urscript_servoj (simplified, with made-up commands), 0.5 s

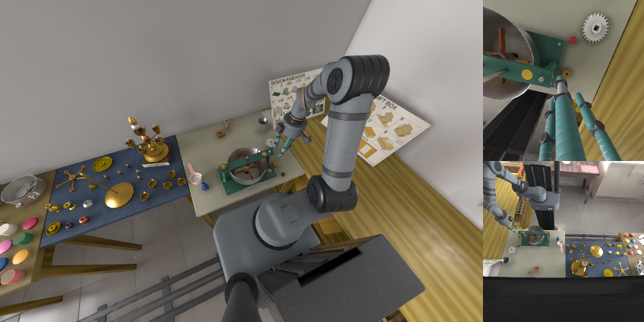R joints 88 -70 27 117 -2 46 -94, 376 -223 159, -1 12 -99, 83 -55 -7, 48. Torso joints 802. Base. Head -22 58. Camera 4 143 822, 49 -20 -85, -37 -93 0
servoj([1.5373, -1.2271, 0.4715, 2.0353, -0.0358, 0.7946, -1.6352])
rq_move(160)
set_torso([0.802])
set_base([0.000, 0.000, 0.0000])
set_head([-0.3833, 1.0107])

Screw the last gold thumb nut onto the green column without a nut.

servoj([1.5789, -1.2505, 0.7015, 2.0445, 0.1260, 0.5147, -1.7516])
set_head([-0.3812, 1.0080])
